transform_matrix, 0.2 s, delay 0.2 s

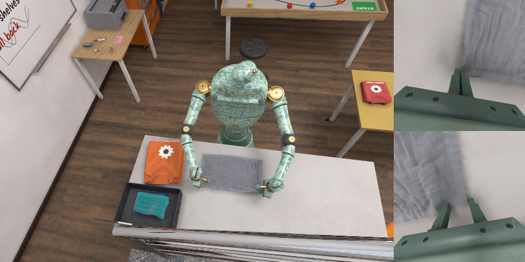R 599 -199 22, -3 6 -100, 100 -1 -3, 43. L 609 228 60, -1 -33 -94, -100 0 1, 3. Base. Camera 1208 56 1766, -51 -18 -85, -19 98 -9
right matrix: 0.014 0.999 -0.031 0.599 0.998 -0.012 0.065 -0.199 0.064 -0.032 -0.997 0.022; gripper: 0.043
left matrix: 0.008 -1.000 -0.009 0.609 -0.943 -0.004 -0.333 0.228 0.333 0.011 -0.943 0.060; gripper: 0.003
base: 0.000 0.000 0.000

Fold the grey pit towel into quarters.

right matrix: 0.014 0.999 -0.031 0.599 0.998 -0.012 0.065 -0.199 0.064 -0.031 -0.997 0.013
left matrix: 0.006 -1.000 -0.009 0.609 -0.943 -0.002 -0.333 0.228 0.333 0.011 -0.943 0.060; gripper: 0.000
